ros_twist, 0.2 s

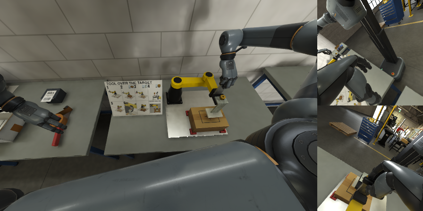R 451 -477 376, 1 -15 -99, -98 18 -4, 7, tips 16 38 122, 25 61 124, 6 62 124, -13 42 57. L 397 422 353, -2 -1 -100, 51 86 -2, 77, tips 17 0 124, 28 -93 125, 6 -93 125, -13 -41 66. Base. Head -13 58. Camera 118 -15 823, 52 -12 -85, -22 -98 0

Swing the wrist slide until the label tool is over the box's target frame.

right_twist: {linear: {x: 0.000, y: 0.000, z: 0.000}, angular: {x: 0.00, y: 0.00, z: 0.00}}
right_gripper: {position: 0.000}
right_thumb: {thumb_x: -0.022, thumb_y: -0.116, thumb_z: 0.053}
right_index: {index_x: 0.004, index_y: 0.069, index_z: 0.022}
right_middle: {middle_x: 0.000, middle_y: 0.061, middle_z: 0.025}
right_ring: {ring_x: 0.000, ring_y: 0.000, ring_z: 0.000}
left_twist: {linear: {x: 0.000, y: 0.000, z: 0.000}, angular: {x: 0.00, y: 0.00, z: 0.00}}
left_gripper: {position: 0.077}
left_thumb: {thumb_x: 0.000, thumb_y: 0.000, thumb_z: 0.000}
left_index: {index_x: 0.000, index_y: 0.000, index_z: 0.000}
left_middle: {middle_x: 0.000, middle_y: 0.000, middle_z: 0.000}
left_ring: {ring_x: 0.000, ring_y: 0.000, ring_z: 0.000}
cmd_vel: {linear: {x: 0.000, y: 0.000}, angular: {z: 0.00}}
head: {pan: 0.00, tilt: 0.00}
